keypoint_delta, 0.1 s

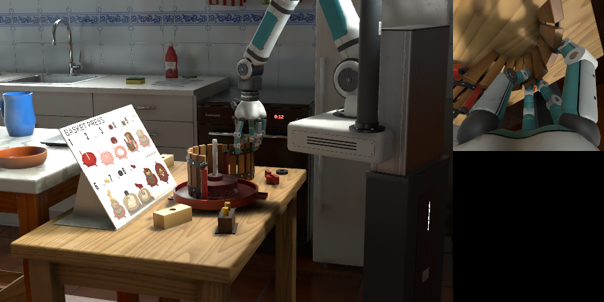R 72 460 2071, 0 100 0, 93 0 -37, 9, tips 0 -8 147, 67 -17 149, 7 13 151, -8 12 150, -65 -20 150. Base. Camera 578, 0 23 97, 100 2 0

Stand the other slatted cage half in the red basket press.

R501493500507501497491501504t500518488i485499501m497492497r506489495l520498500
